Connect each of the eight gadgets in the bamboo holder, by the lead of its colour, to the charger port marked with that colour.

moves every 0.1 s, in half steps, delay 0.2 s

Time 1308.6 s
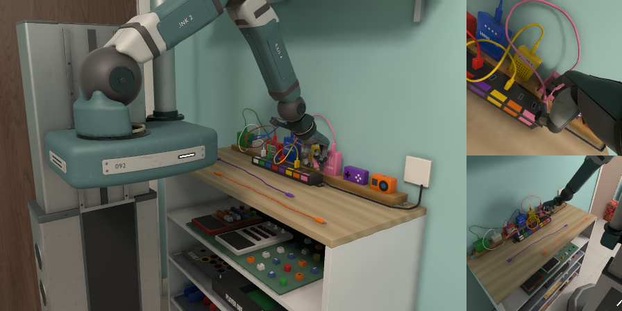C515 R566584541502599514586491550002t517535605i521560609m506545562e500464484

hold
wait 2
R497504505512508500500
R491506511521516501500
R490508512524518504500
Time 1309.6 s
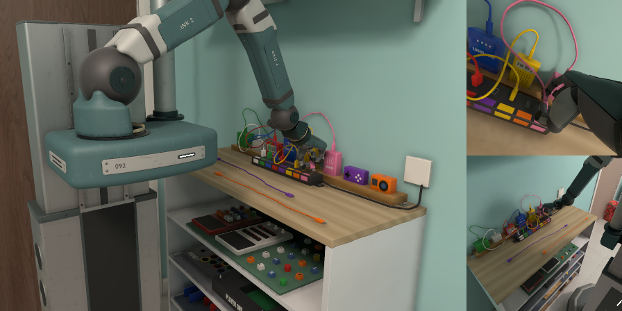C515 R564586545503595532593485534002t517535605i521560609m506545562e501466486

R499508502
R500506500
R498506499
Rt502512495i503486492
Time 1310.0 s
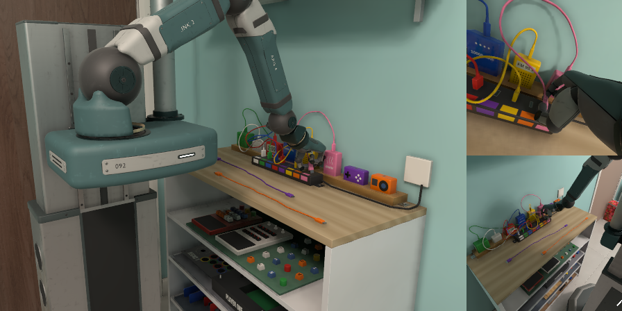C515 R564587546504594535593484532002t519535605i518560609m506545562e501468487

Rt502514493i504484490
R499504497t502516492i503482488
Rt502518490i502480486
Rt502520489i505478485
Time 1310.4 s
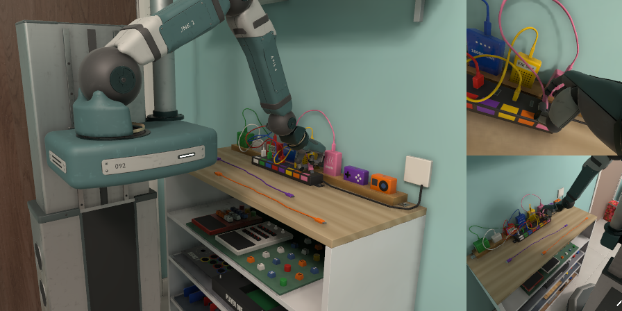C515 R564587546504594535593484532002t519535604i518559608m506545562e501468487

Rt502521488i505478484
Rt502520489
Ri505477484
Rt502518490i505479485
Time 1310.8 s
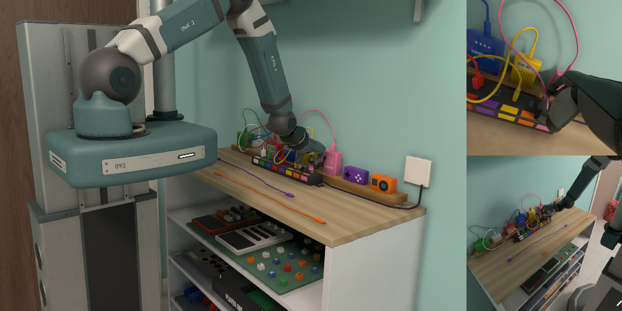C515 R564588546504594535593484532001t519536604i518560608m506545562e501468487

Rt501516492i504481488
Rt501514494i503483490
R499502497494496501500t501512495i503484491
R501502496490492501500i503485491
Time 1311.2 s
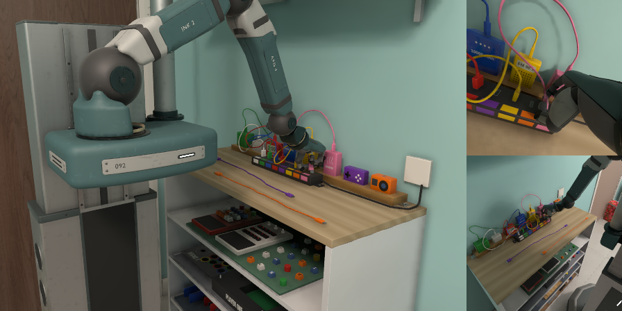C515 R564587546504594535593484532001t519536604i518560609m506545562e501468487

R502502494486490500500t501511495
R502502494484490502500t500510496i501486492
R503502492483490503500
R501502491484488502500
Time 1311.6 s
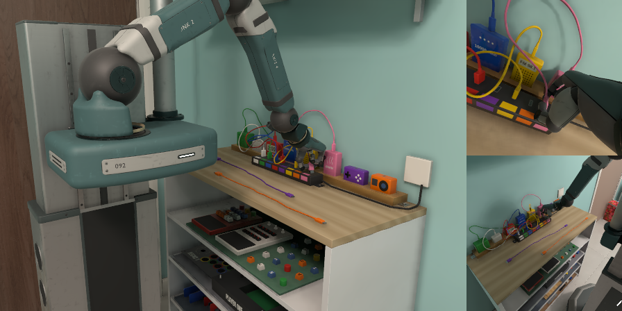C515 R564587545502596526591487539002t520536604i518560609m506545562e501467486

R501504491484488502500t499510496
R501504491487490501500
R502504489492496502500
R503504488495500504500
